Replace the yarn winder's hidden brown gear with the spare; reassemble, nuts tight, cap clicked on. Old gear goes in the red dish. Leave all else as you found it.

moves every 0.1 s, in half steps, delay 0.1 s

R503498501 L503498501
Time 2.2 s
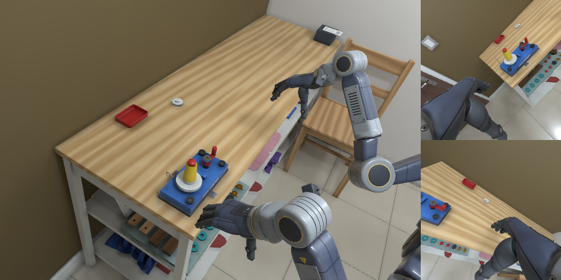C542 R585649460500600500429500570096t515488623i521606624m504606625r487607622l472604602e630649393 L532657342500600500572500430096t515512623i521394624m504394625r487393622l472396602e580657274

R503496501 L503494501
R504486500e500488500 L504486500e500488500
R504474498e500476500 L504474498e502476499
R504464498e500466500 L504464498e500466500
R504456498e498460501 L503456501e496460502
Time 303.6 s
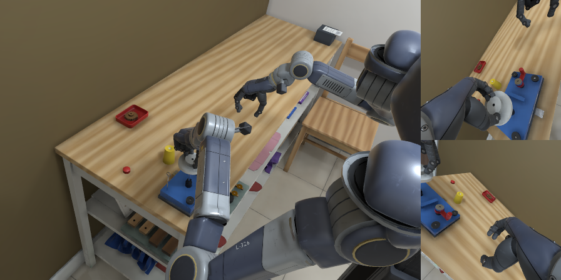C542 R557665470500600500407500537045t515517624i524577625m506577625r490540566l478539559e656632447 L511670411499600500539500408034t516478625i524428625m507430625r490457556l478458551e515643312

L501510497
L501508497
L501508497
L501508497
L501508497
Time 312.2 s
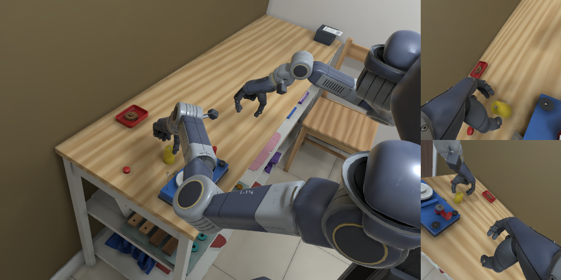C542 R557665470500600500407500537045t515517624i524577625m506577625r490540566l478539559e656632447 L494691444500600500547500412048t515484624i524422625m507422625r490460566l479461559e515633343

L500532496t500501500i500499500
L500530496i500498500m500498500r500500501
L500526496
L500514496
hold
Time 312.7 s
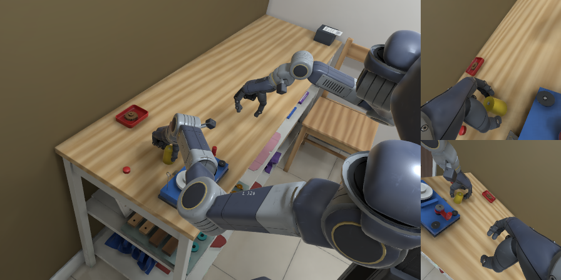C542 R557665470500600500407500537045t515517624i524577625m506577625r490540566l478539559e656632447 L494699444500600500547500412049t515485624i524421625m507421625r490460566l479461559e517635344

hold
Lt500495500i500504500m500504500
Lt500494500i500505500
Li500505500m500504500
Lt500495500i500505500m500504500
Lt500496500i500505500m500504501
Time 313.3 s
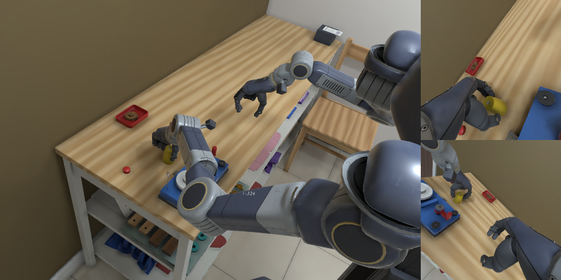C542 R557665470500600500407500537045t515517624i524577625m506577625r490540566l478539559e656632447 L494699444500600500547500412038t515479625i523427625m507426625r490460566l479461559e517635344

Lt500496500i500505500m500504500
Lt500496500i500505500m500505500
Lt500501500i500499500m500505500
Lt500501500i500499500m500505500
Lt500494499i500503500m500501500
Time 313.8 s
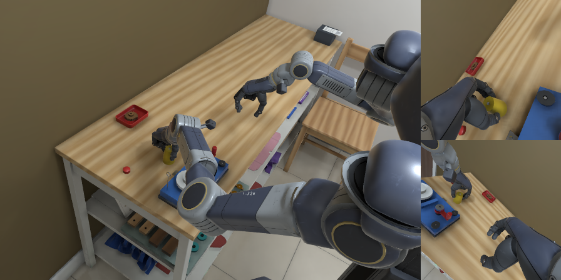C542 R557665470500600500407500537045t515517624i524577625m506577625r490540566l478539559e656632447 L494699444500600500547500412033t515479625i524429626m507432626r490460566l479461559e517635344

Lt501486498i499507499m500502499r500500498l500500499
Lt501486497r500500497l500500497
L501496497t500490498r500500497
L502476495t500489497i499506498m499505498r500500497
L505454491t501488497i499508498m499506497r500500497l501499498
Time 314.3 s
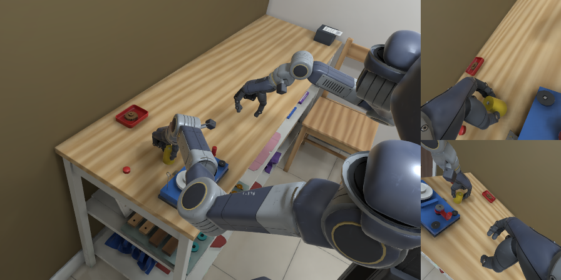C542 R557665470500600500407500537045t515517624i524577625m506577625r490540566l478539559e656632447 L494697444500600500547500412030t515476625i524431626m506431625r490460563l479460556e517635343

L513438475t501487497r500500497l501499498
L522430456r500500497l500499498e478504453
L528424444t501485496r500500497l500500498e480504448
L531420441t502484496i499508498m500507498l500500498e484504452
L534420442t502482495i499509498r500499498l500500498e486502458
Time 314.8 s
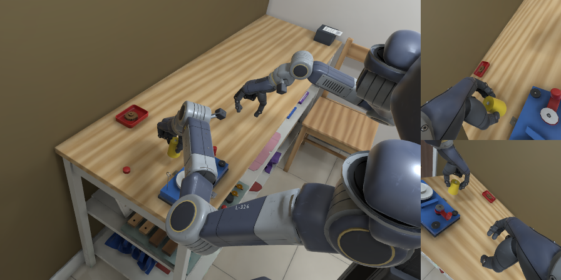C542 R557665470500600500407500537045t515517624i524577625m506577625r490540566l478539559e656632447 L500677433500600501547501412029t515475624i524431625m506431625r490460559l479459553e512636331

L532422443m500508498l500499498e487498464
L533424440r500499498e488498466
L535432435t501483496r499499499l500499499e490500467
L535458435e500508463
L533488440e508516462
